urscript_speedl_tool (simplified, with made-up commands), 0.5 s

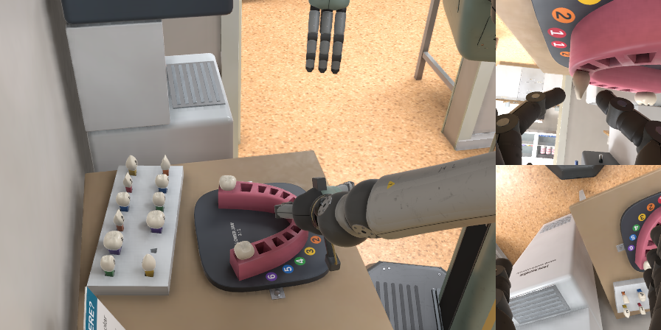R 153 519 1007, 0 100 0, -12 0 -99, 126, tips 0 -75 145, 23 74 147, 0 74 147, -23 74 147. L 113 707 760, -13 61 78, -98 3 -19, 29, tips 0 26 145, 23 -87 141, 0 -20 146, -23 -87 141. Camera 790, 1 63 78, 100 -2 0

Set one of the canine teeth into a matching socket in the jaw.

right: speedl(in_tool([0.000, 0.000, 0.000, 0.00, 0.00, 0.00]), a=5)
right: rq_move(0)
right: set_thumb([0.000, 0.000, 0.000])
right: set_index([0.000, 0.000, 0.000])
right: set_middle([0.000, 0.000, 0.000])
right: set_ring([0.000, 0.000, 0.000])
left: speedl(in_tool([-0.097, 0.118, 0.032, -0.12, 0.35, -1.11]), a=5)
left: rq_move(189)
left: set_thumb([0.000, -0.005, 0.000])
left: set_index([0.000, -0.015, -0.012])
left: set_middle([0.000, 0.000, 0.000])
left: set_ring([0.000, -0.019, -0.015])
